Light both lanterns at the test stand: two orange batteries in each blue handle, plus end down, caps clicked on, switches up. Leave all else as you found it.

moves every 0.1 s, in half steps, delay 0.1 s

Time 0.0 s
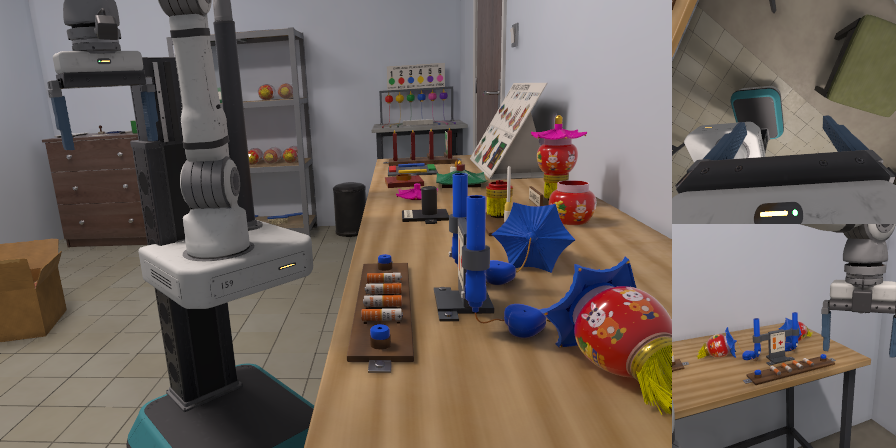C515 R411518446500600499422499438110e422450538

hold
B504500498
B514500493
B527500486
B538499477
B543499471
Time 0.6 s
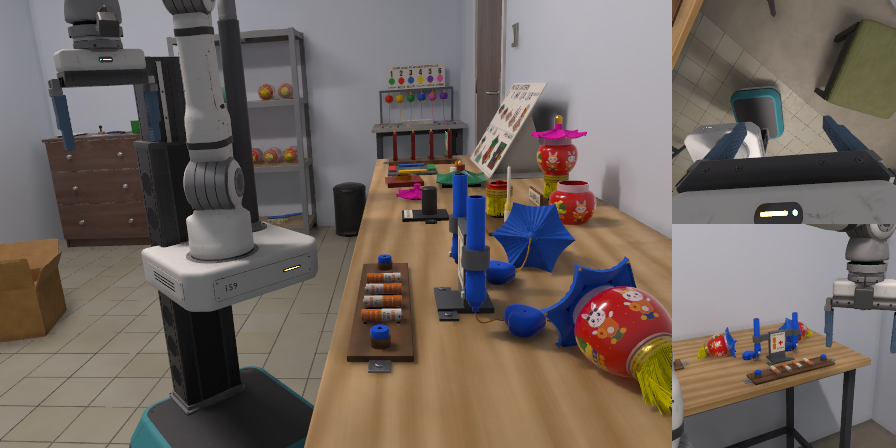C515 R414518440500600499421499439110e425450533

R500500500 B542499470
B536499472
B526498477
hold
hold
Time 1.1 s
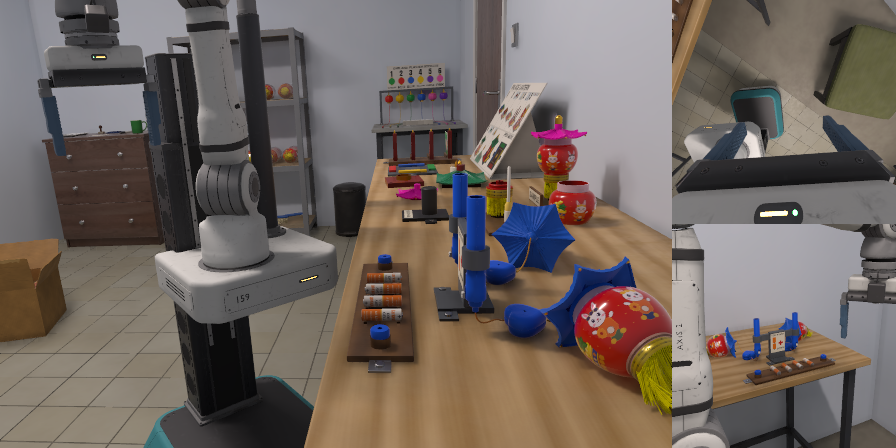C515 R417518426500600499417499444110e436450518

hold
hold
hold
hold
R522500493500492500460 B500500500
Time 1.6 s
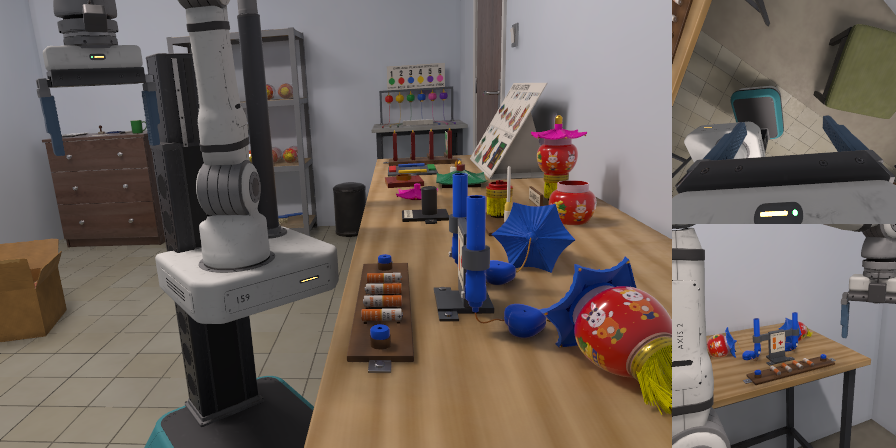C515 R417518426500600499417499445110e436450517

R549502483500484500460
R583508470500474500460
R603512465500470500460
R614518459500468500460
R614522459500468500460
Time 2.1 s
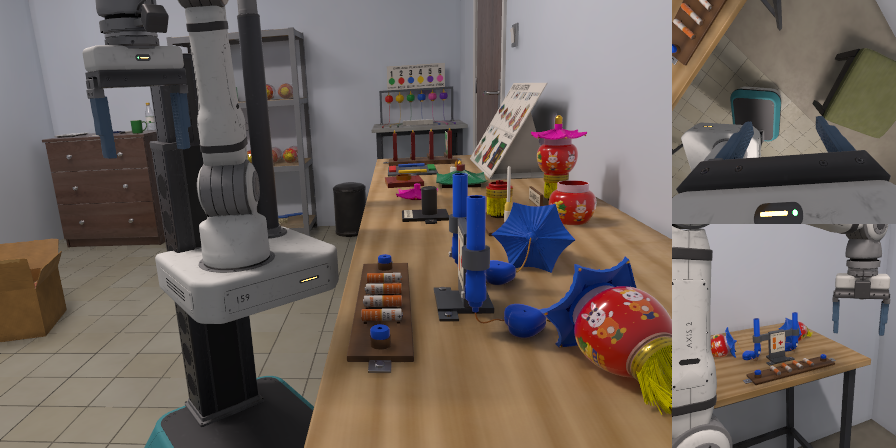C515 R435520420499600499429499430085e437450514

R614528461500470498460
R614530461500470498461
R612534461500470498500
R610538460500470498500
R610544460500470498500
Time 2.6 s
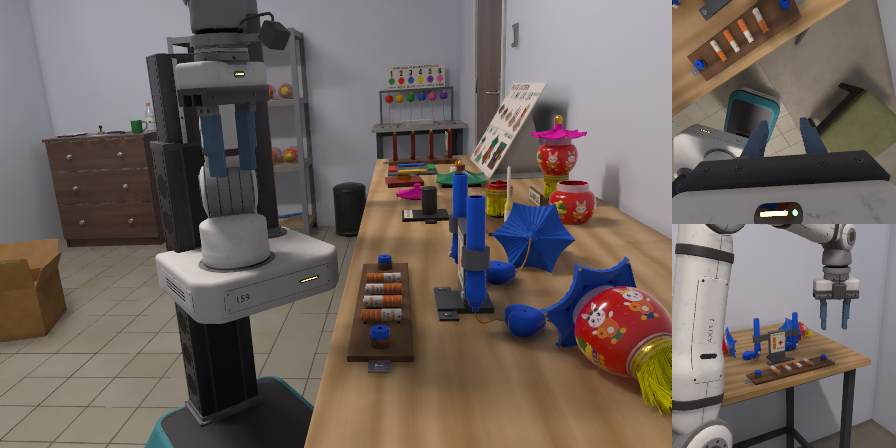C515 R464527410499600500450500413040e442452500

R608548462499470498500
R605554463498470500500
R601560464500468500500
R596570467500466498500
R585578469500468498500
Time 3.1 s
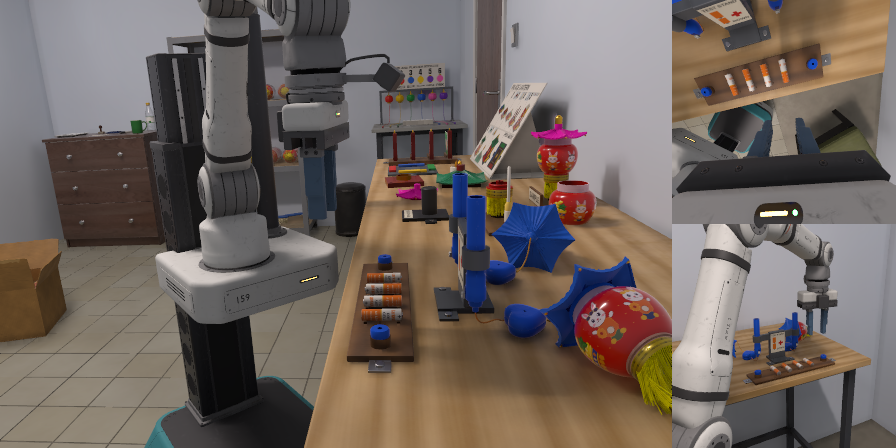C515 R491541400499600500476500403033e453459484

R565576478500478498500
R545570484
R522552493
R511532498
R504516499498500500500
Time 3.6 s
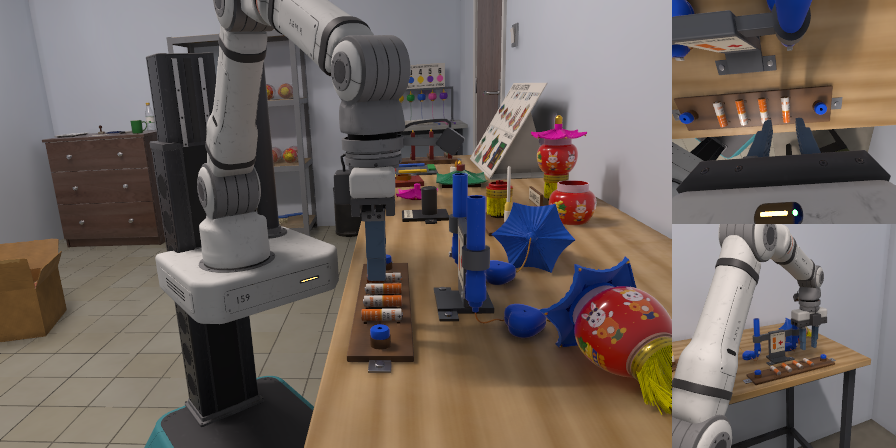C515 R504558396500600501488501401033e463466473

R502508499
hold
hold
hold
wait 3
R497528497
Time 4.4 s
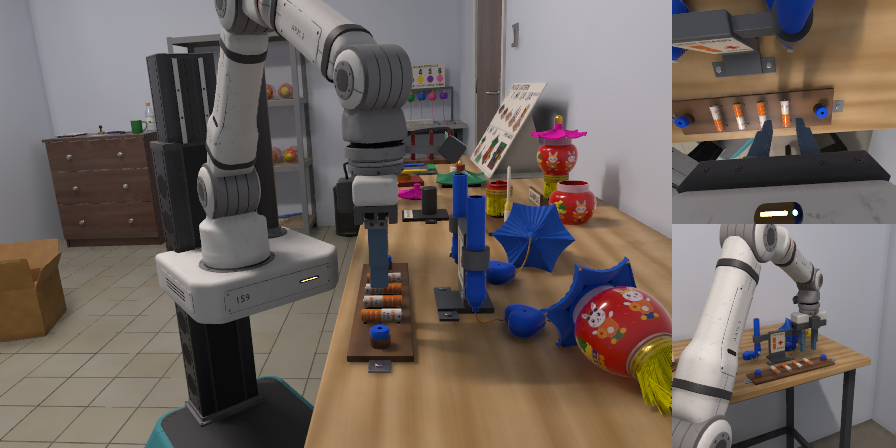C515 R505559396500600500488500401033e464467472

R493554496500502500500
R493562496
R498548500
R500528500
hold
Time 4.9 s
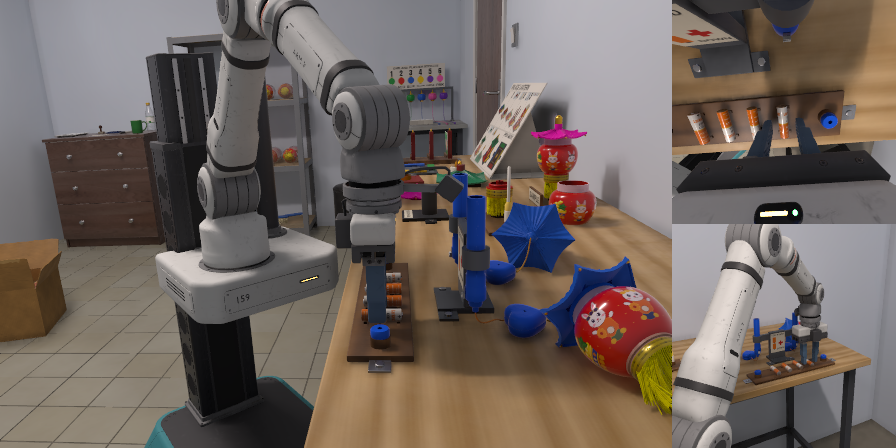C515 R504571395500600500487500401033e465470469

hold
R500498502500500500467
hold
R500500500
R500502500
hold
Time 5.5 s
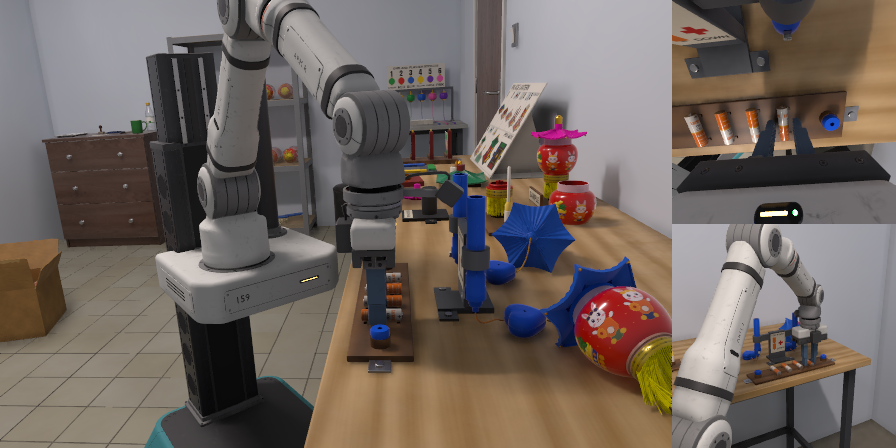C515 R504572395500600500487500401020e465470468

hold
hold
hold
R500476500499498504500
R502446499498494510500
R505410497493484523500
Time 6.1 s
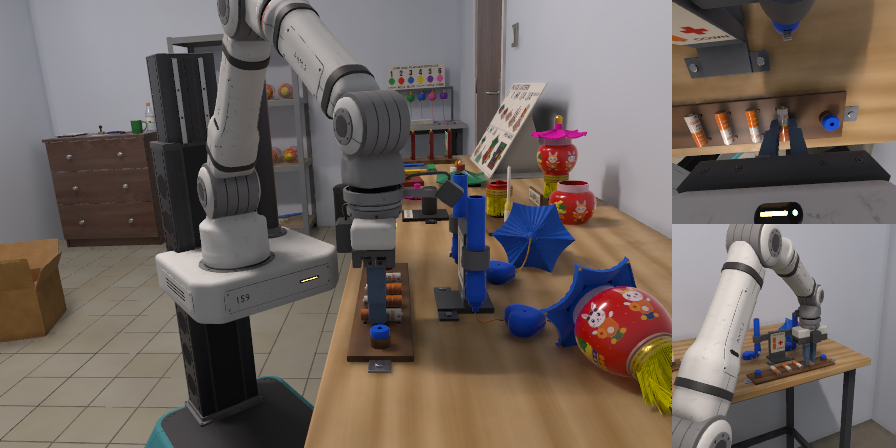C515 R504570395499600500488500401013e465470469

R508388494487474536500
R515378489485466548500
R522378485483464554500
R531390481483464556500
R538406480480462557500
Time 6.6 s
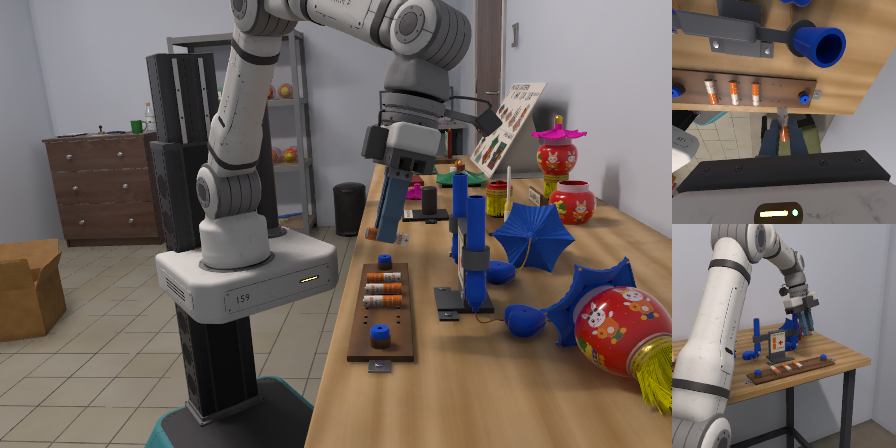C515 R507543393469594486513489401013e471468475

R542426479480462557500
R548440480482462558500
R552458479482462558500
R554476480483462556500
R549490485485466548500
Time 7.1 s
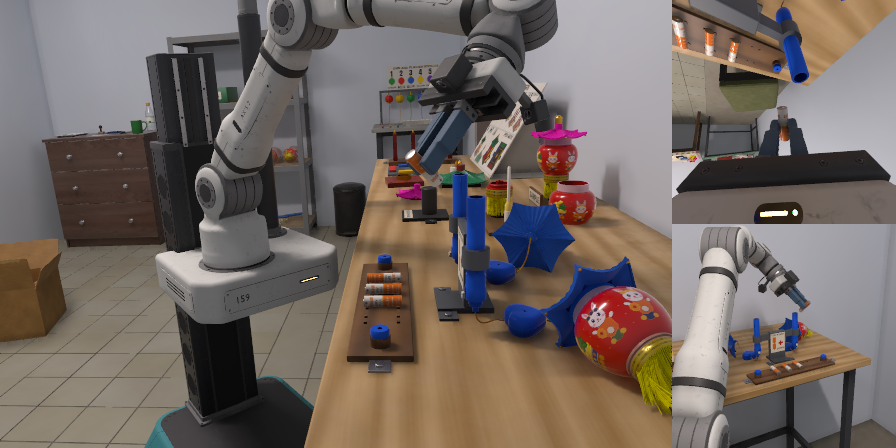C515 R518525388438566457549490413013e486475476

R542500489487474538500
R526504494490482524500
R515506497494488515500
R504500499
hold
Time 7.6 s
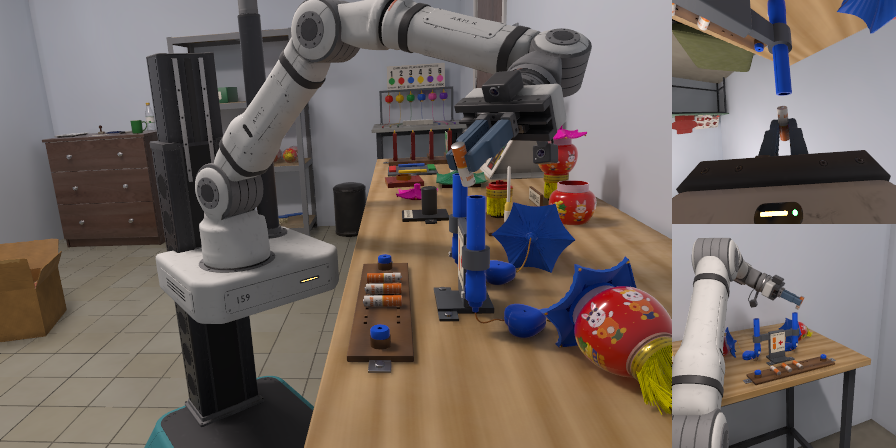C515 R527524386433541438567499426013e494480478

hold
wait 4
R502502500
R504506501
R505510503
R505510503
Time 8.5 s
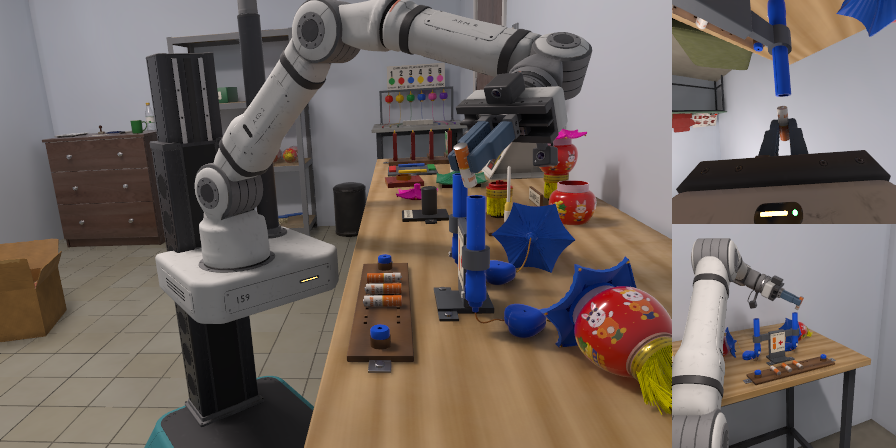C515 R527525386433541438568500427013e494481478

R506510501
R506510501
R506510501
R503508503
R502510500
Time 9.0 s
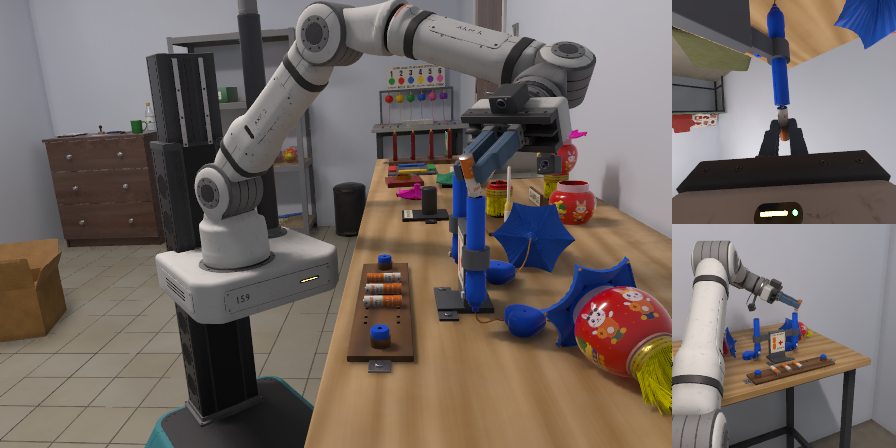C515 R529528387433541438568500427013e496482477

R500508500494500507500
R500504500486500515500
R500504500481500520500
R500504500480500522500
R502504500480500522500
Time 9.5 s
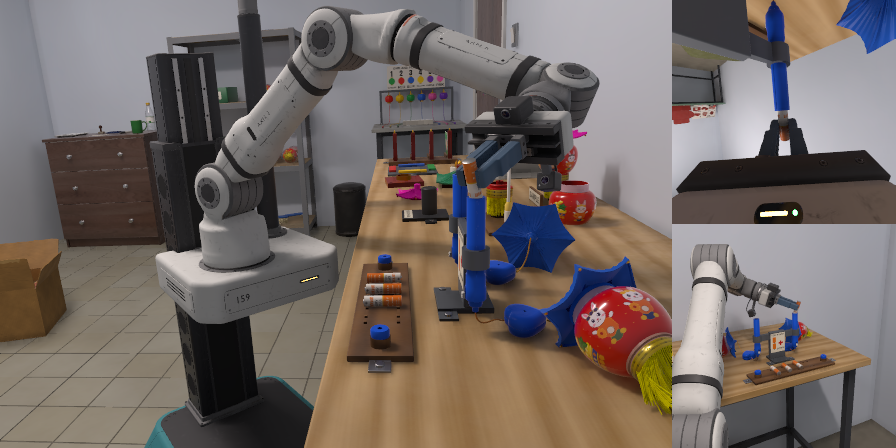C515 R529529387430530435568500427013e498484477

R501504502483500521500
R501506502483500519500
R501506502484500515500
R502506500487500513500
R501506502491500512500
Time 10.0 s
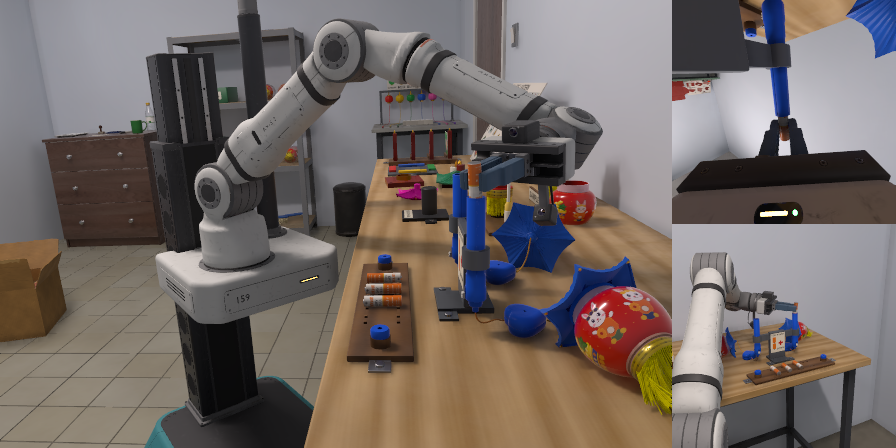C515 R530530388427508432568500427013e503489476

R501506502494500507500
hold
hold
R500498500500500500510
R500500500500500500509
R500500500
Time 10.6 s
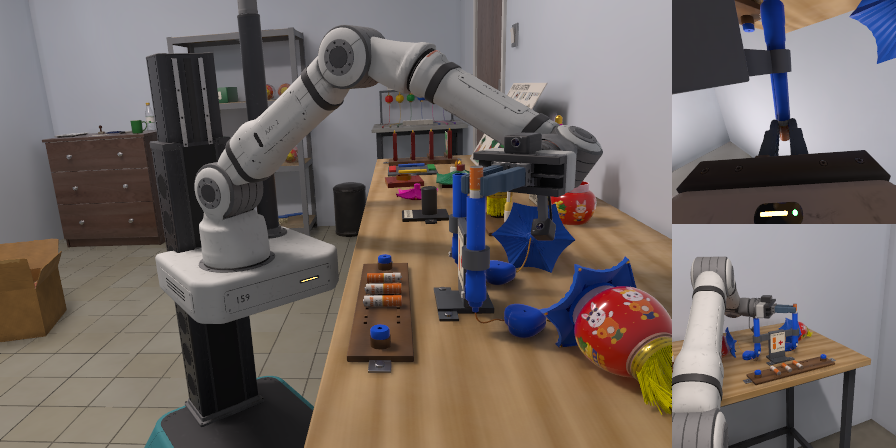C515 R531531388427500432568500427013e504491476

hold
hold
hold
hold
hold
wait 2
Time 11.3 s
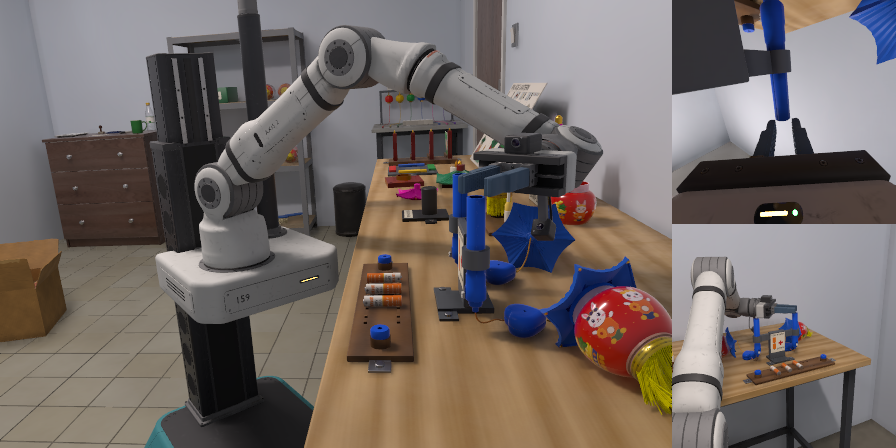C515 R531531388427501432568500427022e504491476

hold
R491496502505506489511
R480492506508512475500
R467492511512518460500
R459502515516522448500
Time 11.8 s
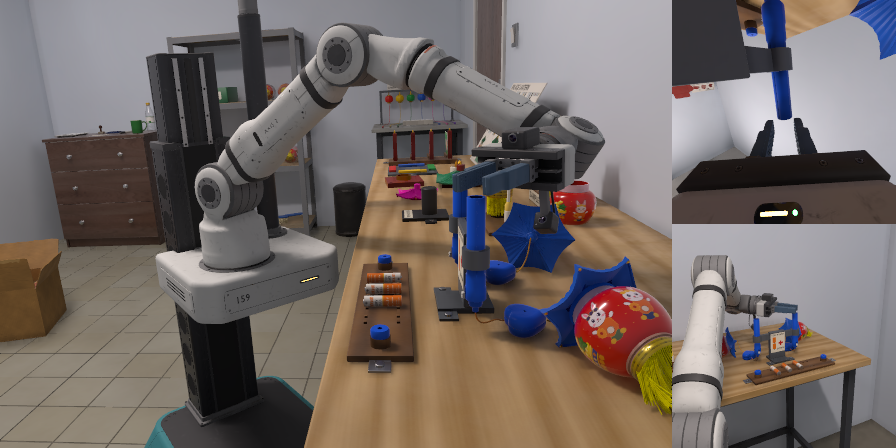C515 R529530389424508435565497424033e503490476

R456512522520526443500
R455522526520526441500
R456534531520526441500
R457542533518528441500
R459550534518528442500
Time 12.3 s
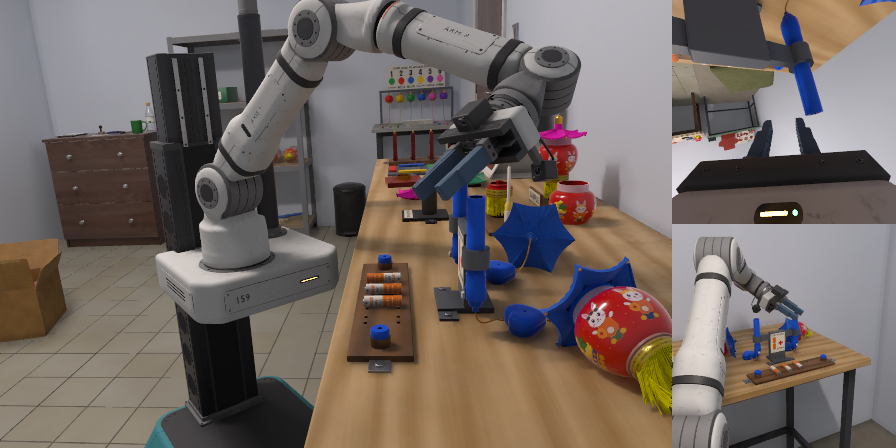C515 R518535394428554456542483411033e491478477

R462556532520526443500
R466562531520526441500
R471564528520526441500
R478566526520526441500
R485564521520526443500
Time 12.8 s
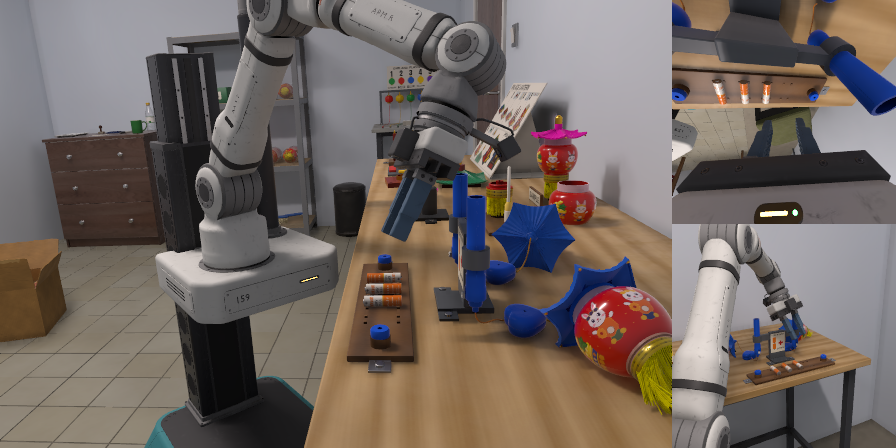C515 R509549402459589482511485402033e475468479

R492554515516522448500
R496542507512518460500
R499528504509512471500
R501518502506508483500
R501508502504504491500
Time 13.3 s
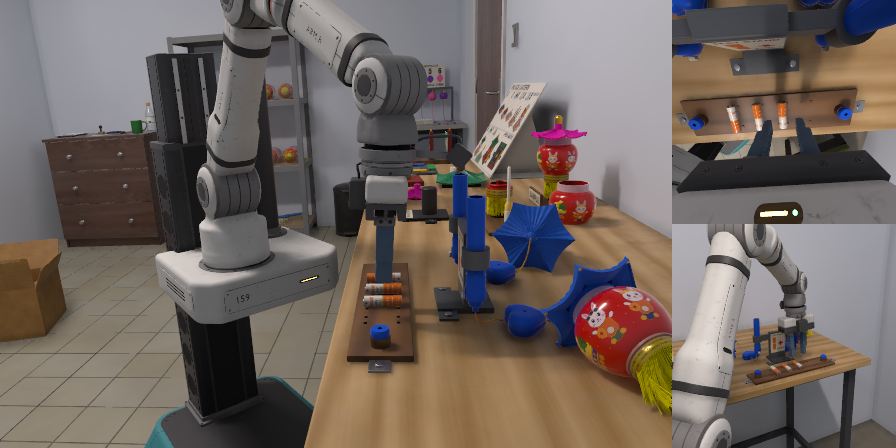C515 R507562405496600498489498401033e464464478

R501504502
R500500500500500498500
R500500500
hold
hold
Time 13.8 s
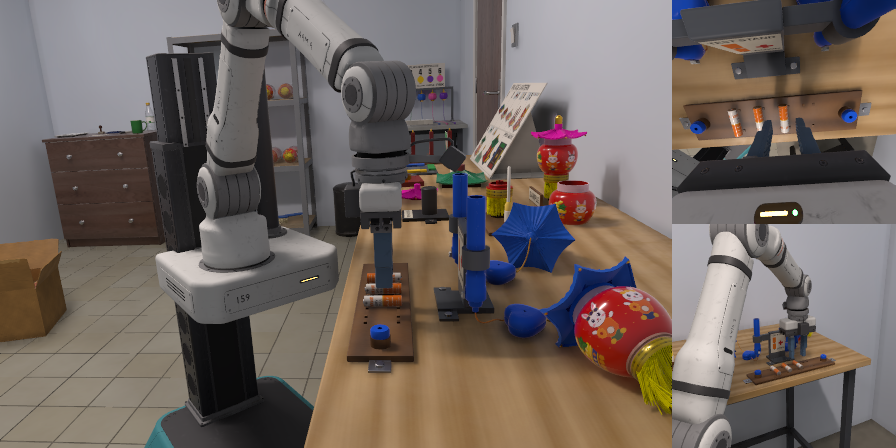C515 R507563405500600500488500401033e464464477

R500518500
R500536500
R502542500
R501534502500500500467
R500518502
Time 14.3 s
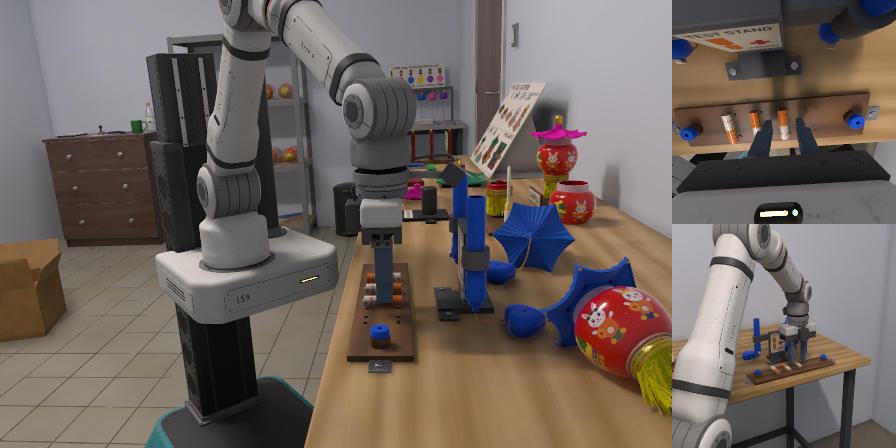C515 R507569405500600500488500401033e465466475

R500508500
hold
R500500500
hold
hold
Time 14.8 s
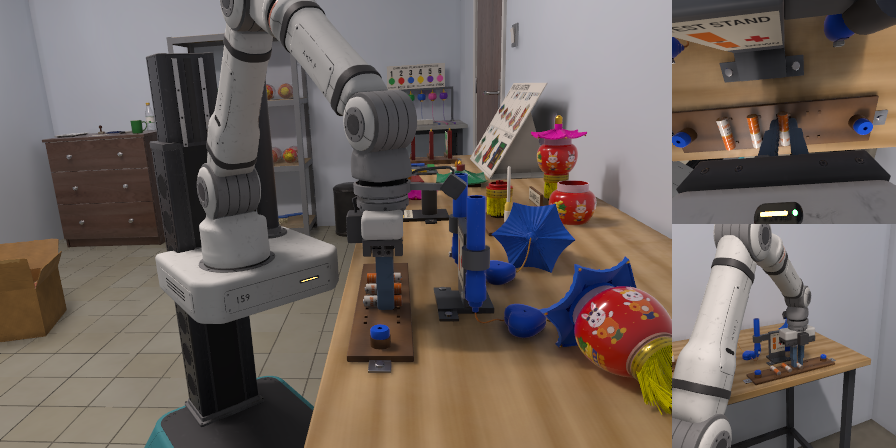C515 R507572405500600500488500401013e465466474

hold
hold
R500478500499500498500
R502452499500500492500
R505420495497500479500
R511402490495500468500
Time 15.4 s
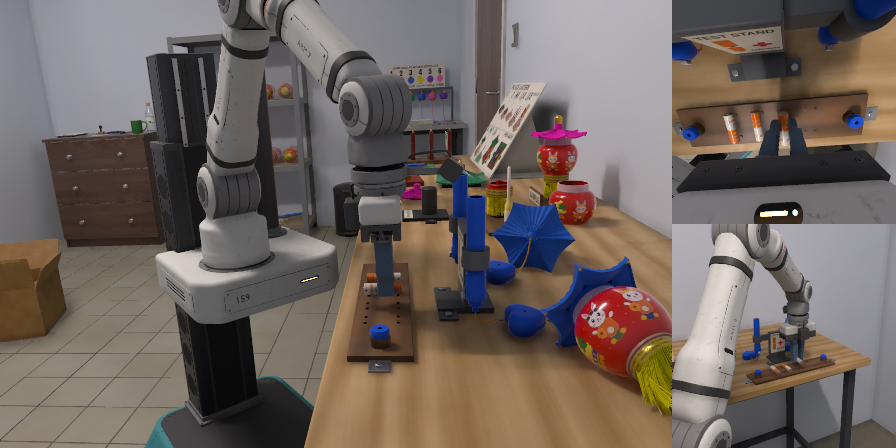C515 R508565405504600500488500401014e464465476

R516390483496500458500
R524388477494500454500
R534394467494500447500
R546398463493500443500
R553416459493500441500
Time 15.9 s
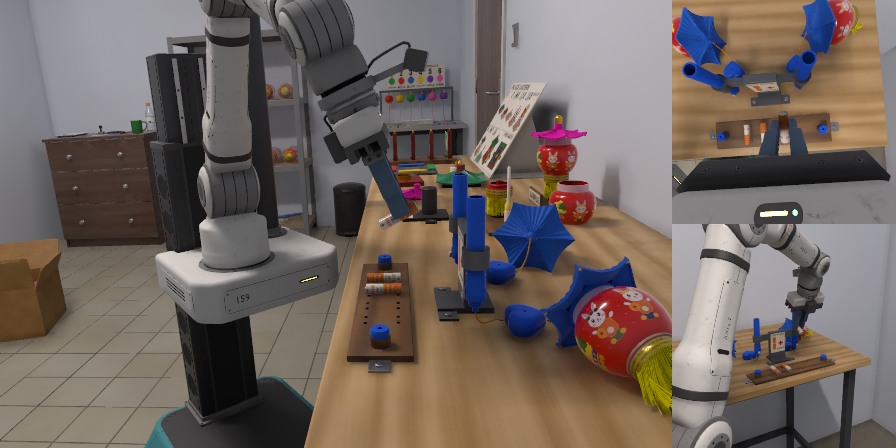C515 R514538400543590495488500401013e454459484

R559432458494500439500
R565454460492500439500
R566470464492500439500
R557488474494502447500
R545498482496502458500
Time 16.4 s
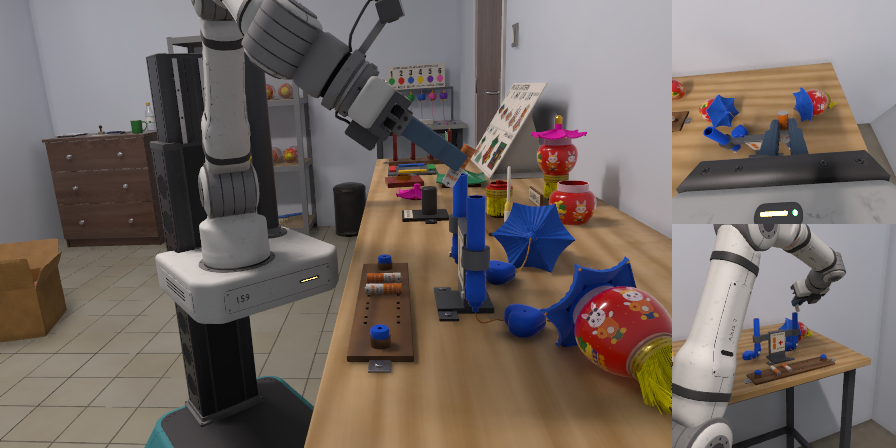C515 R529524390582556490488500401013e452460480

R529504490496502472500
R517506496498500483500
hold
hold
hold
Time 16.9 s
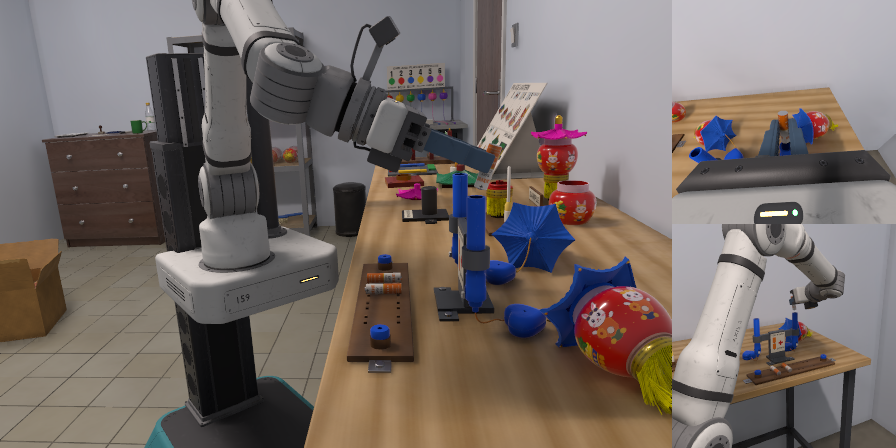C515 R535525388591541489488500401013e453463475

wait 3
R498502501501500504500
R496510501501500513500
R495512503500500516500
R498514501502500511500
R500512502501500502500
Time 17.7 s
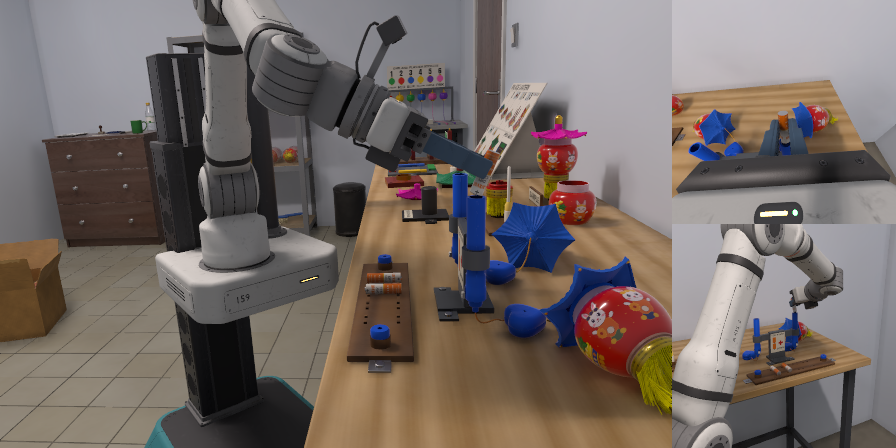C515 R534526388587548489488499401013e453463476

R502510500499500487500
R500504502497500477500
R500504502496500472500
R500504502496500472500
R498504501498500473500
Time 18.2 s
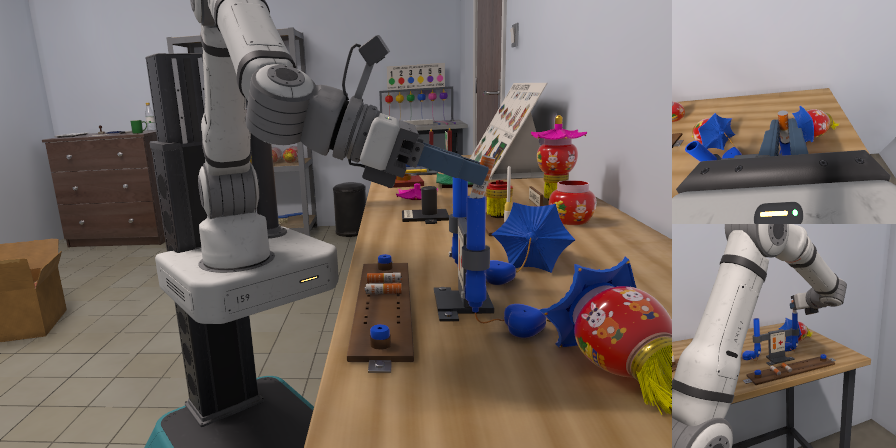C515 R533528389593535488487499401013e453463474

R498504500498498475500
R498506500497498479500
R498506501497500479500
R498508501498500481500
R498508500499500485500
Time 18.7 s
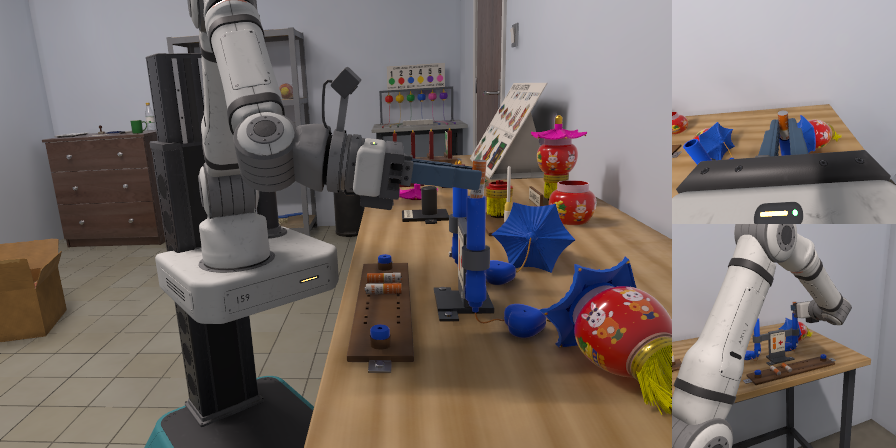C515 R532529389598515487487500401013e453466469

R498506500498500489500
hold
hold
hold
R500500502500500500510
R500500502500500498509
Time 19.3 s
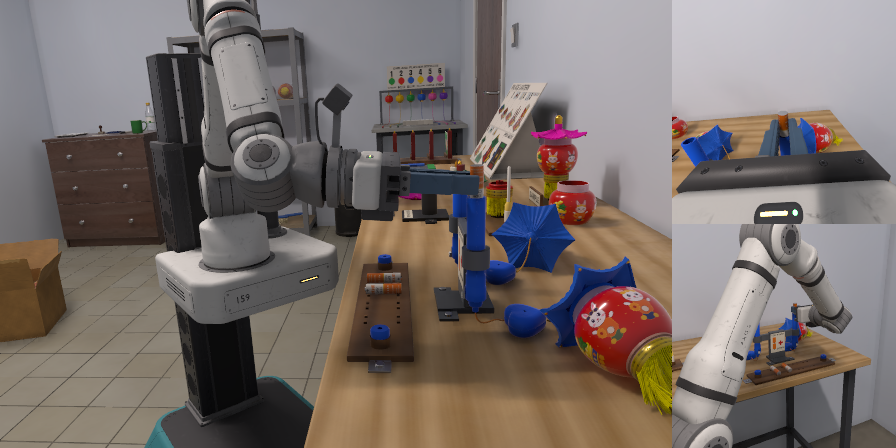C515 R532530389599509488488499401013e453468466

hold
R500500500500500500500
hold
hold
hold
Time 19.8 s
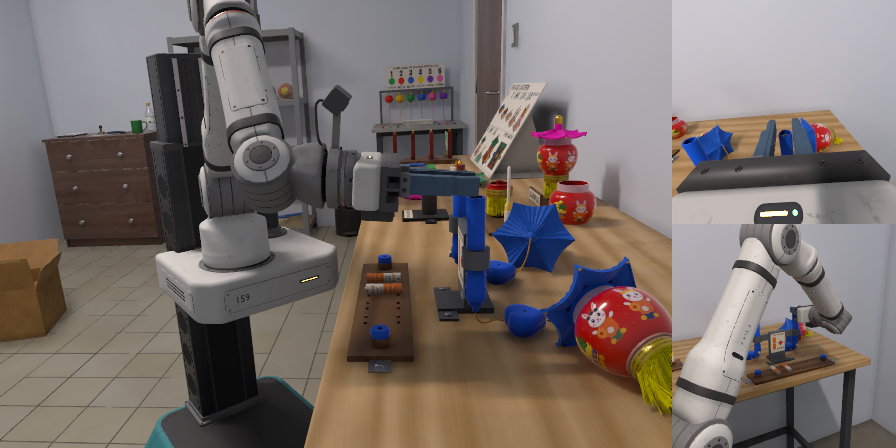C515 R532530389599508487487500401022e453468466

hold
R491496502501500513511
R480492508504500528500
R464494520506500545500
R456506531509500558500
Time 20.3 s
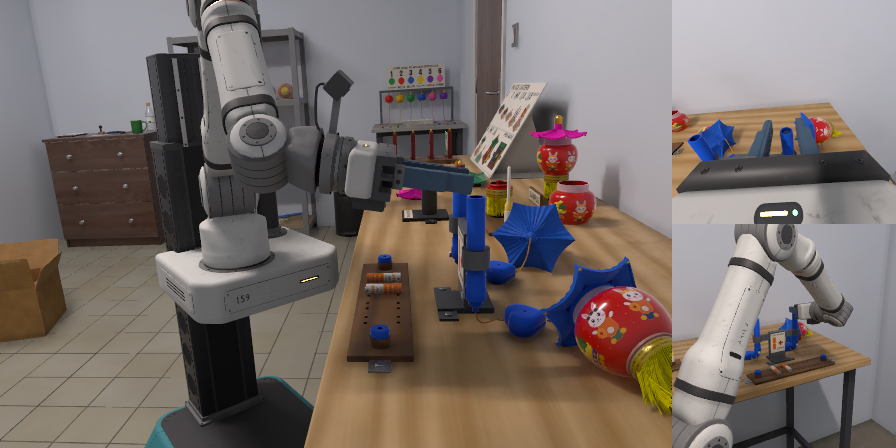C515 R529529390597521488488500401033e452465470

R451520542507500565500
R451532550507500567500
R452548556509500566500
R456558557509500566500
R460568558509498566500
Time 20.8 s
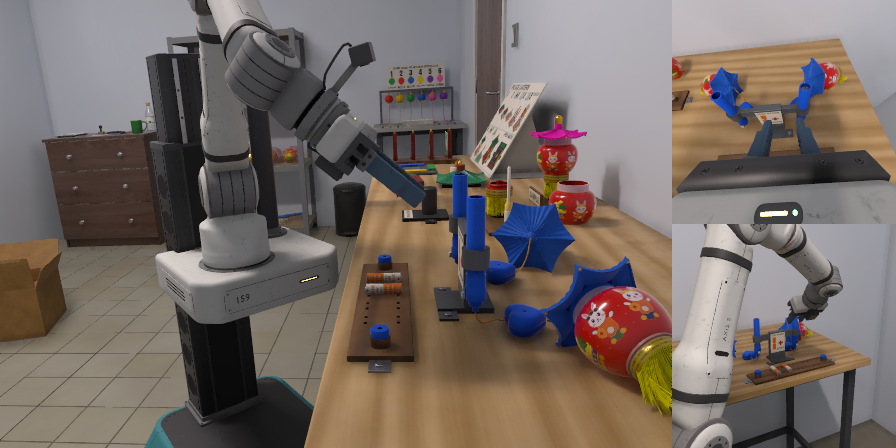C515 R517537402571570491487500401033e448457486

R464574557509498568500
R470580550509498568500
R476578542509500566500
R485568529507500557500
R492556519506500546500
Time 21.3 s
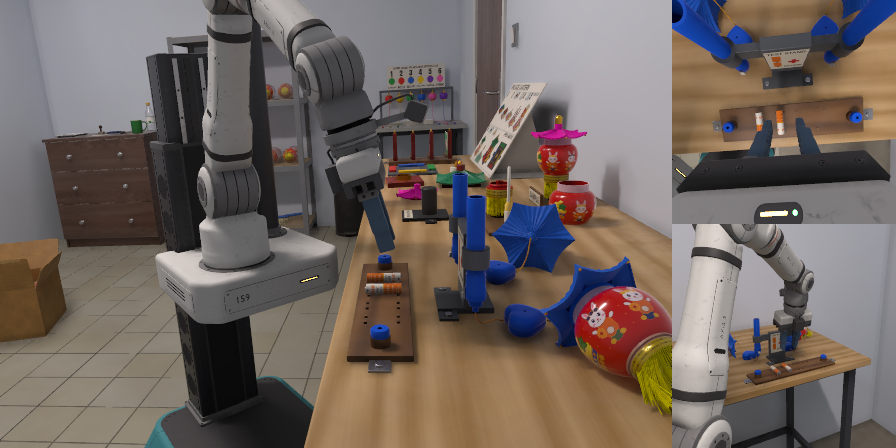C515 R509556414522598497487500401033e454457489

R496538509505500532500
R499524504503500521500
R500512502
R500504502501500504500
hold
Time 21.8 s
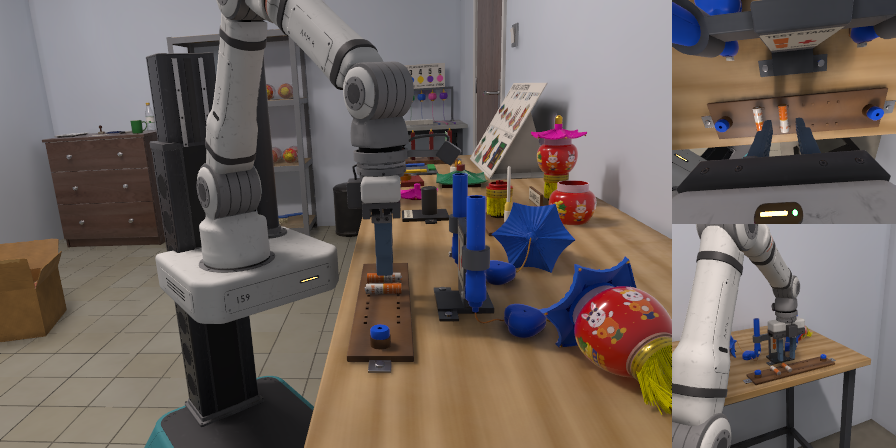C515 R508563416501600500487500401033e462461484

R500500500
hold
hold
R502518500500498500500
R502536500
R502542500
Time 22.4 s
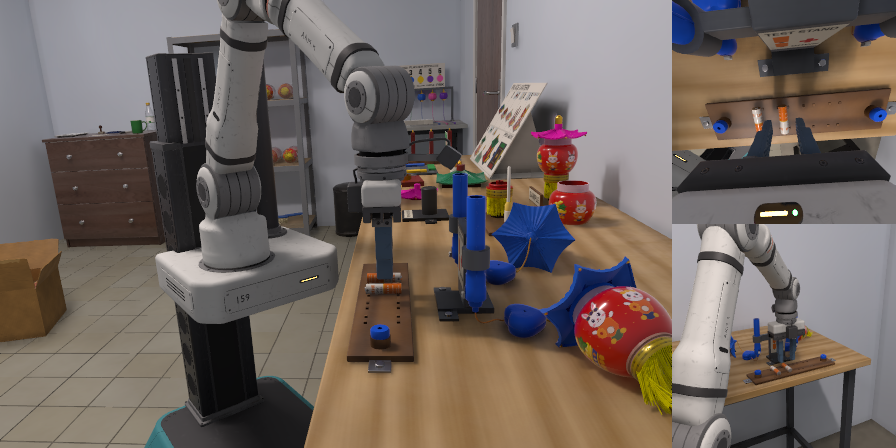C515 R508566416500600500488500401033e463461483

R502532500500500500467
R500520502
hold
hold
hold
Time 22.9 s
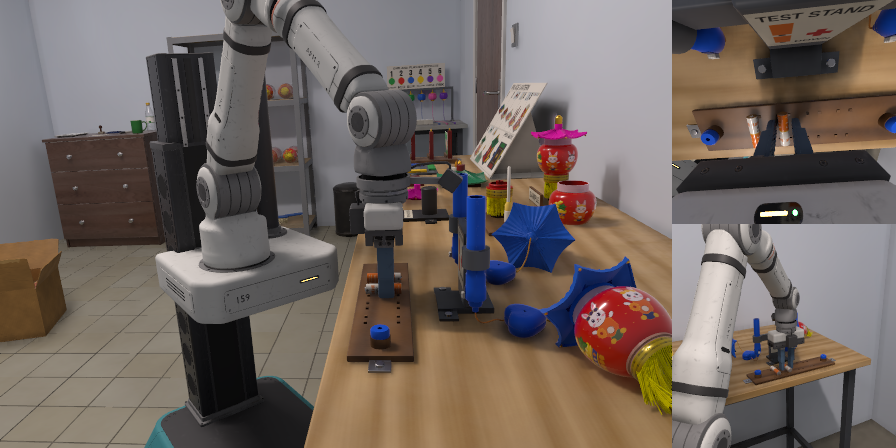C515 R509572416500600500488500401017e465463481

R500500500
hold
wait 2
R502478500499500496500
R502452500500500492500
R505420503499498479500
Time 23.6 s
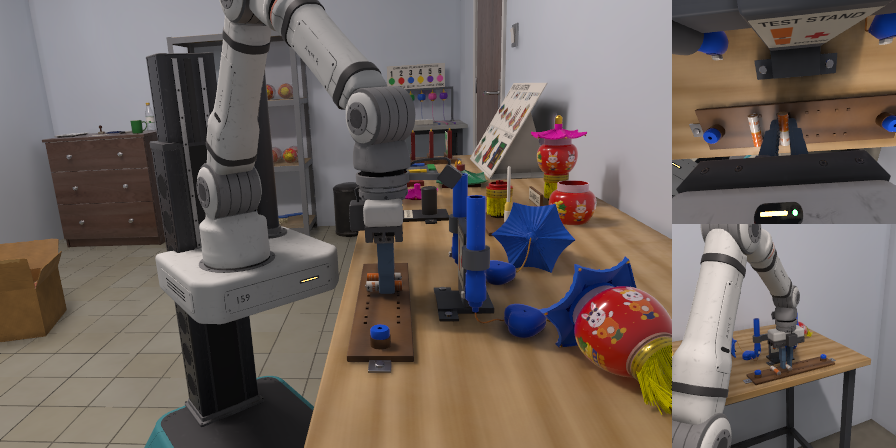C515 R509569416502600500488500401013e464462481

R513402507500496467500
R522388513500494457500
R529388517499494452500
R543394520498492448500
R552400524499492442500
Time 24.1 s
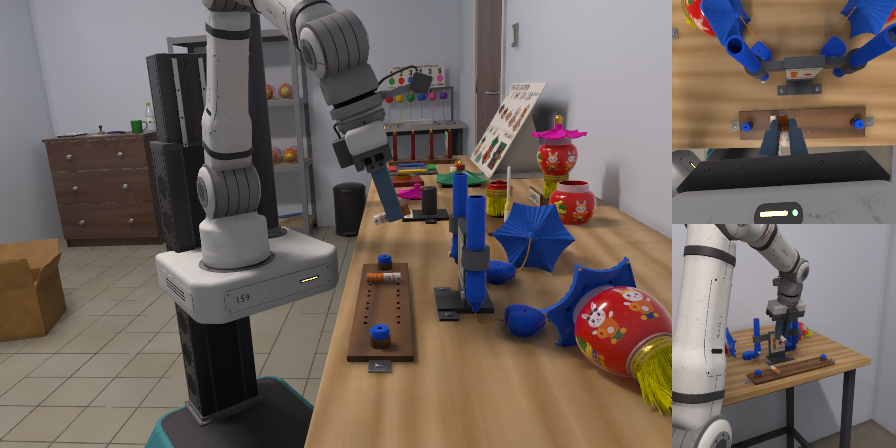C515 R514543419534594499493502400013e453455494

R562414525498492440500
R566432526498492438500
R573454523498492438500
R570470516500492440500
R561486510500494449500
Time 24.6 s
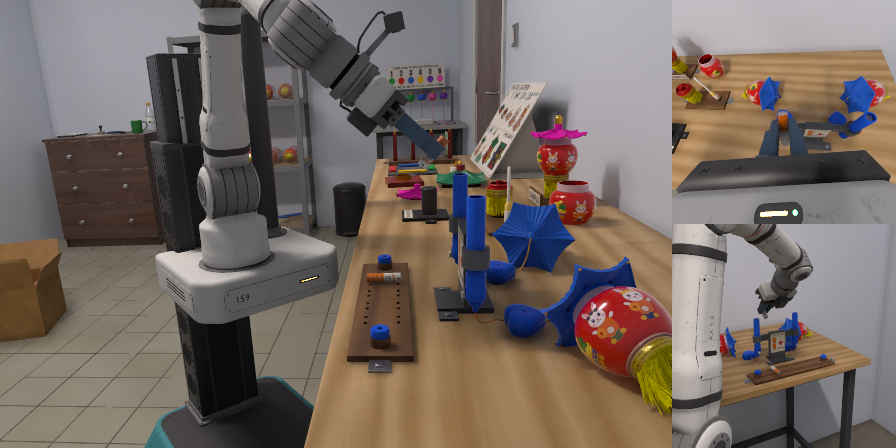C515 R530525425577564502501502400013e447453501

R546498505499496459500
R531504501499496471500
R517504498500498484500
R508504500500500492500
R502502500
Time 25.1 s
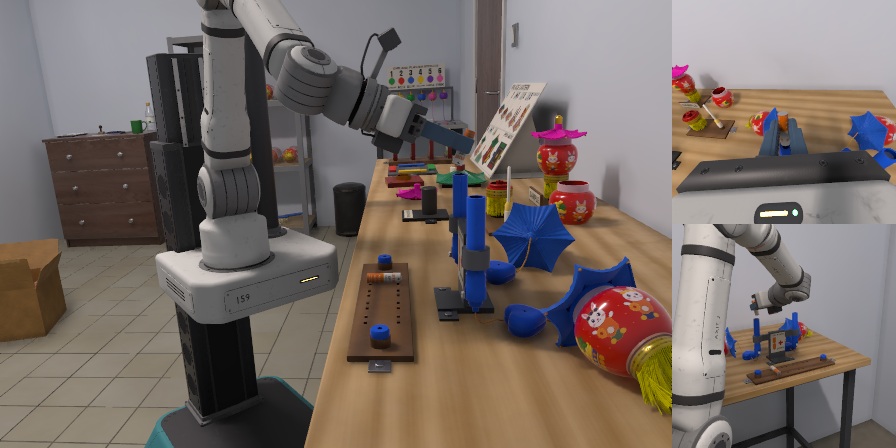C515 R539524426591541505505500400013e450454496

hold
hold
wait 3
R502502500
R504506501
R504510501
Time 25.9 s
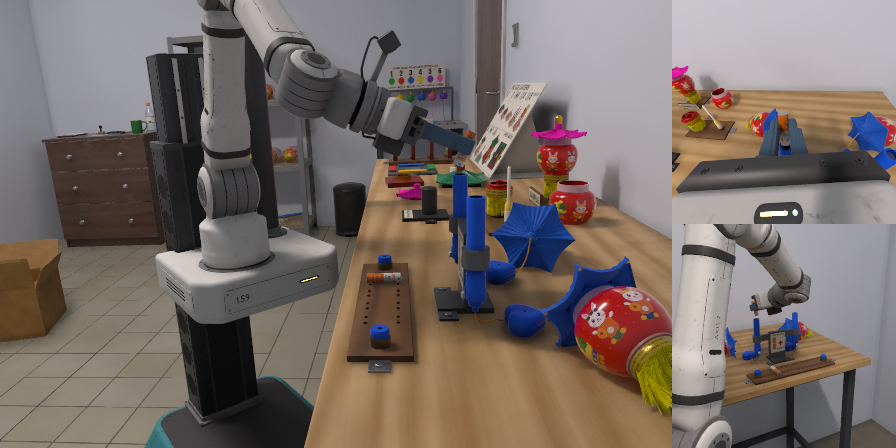C515 R540525426591541504505500400013e450454495

R504510501
R506510501
R504510501
R502512500
R502510500499498494500
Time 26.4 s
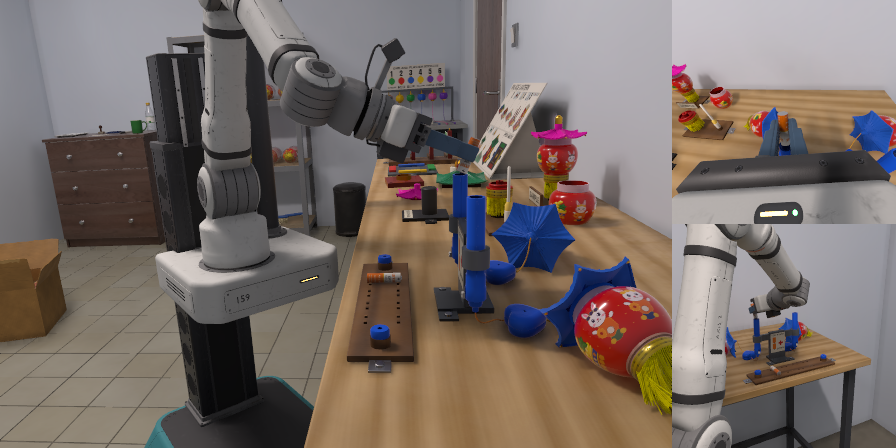C515 R541527426591540504505500400013e451455494

R502512500502498484500
R502512500504500476500
R500512500502500472500
R498512500502500474500
R496514499502500476500
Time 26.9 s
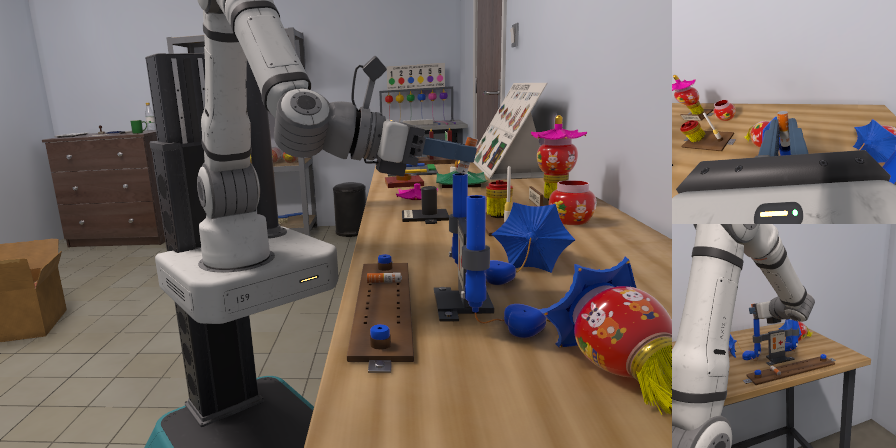C515 R540527426598521505506499400013e452456489

R496516499503500480500
R496520499502500484500
R504502499500500508500
hold
hold
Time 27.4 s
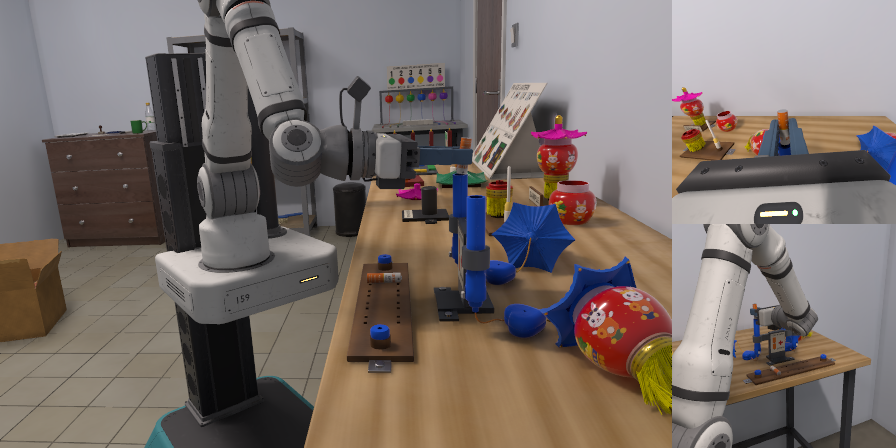C515 R540527426599511506506500400013e454459484

hold
hold
hold
R498490500
R500484500500500502500
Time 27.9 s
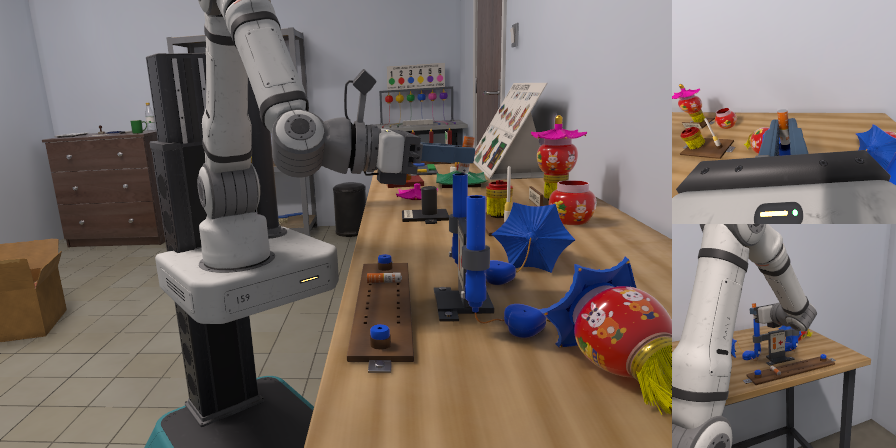C515 R540527426599513505506500400013e453458486

R502484500498500516500
R503492503499500531500
R503494503497500538500
R502496500497500538500
R500496498498500526500
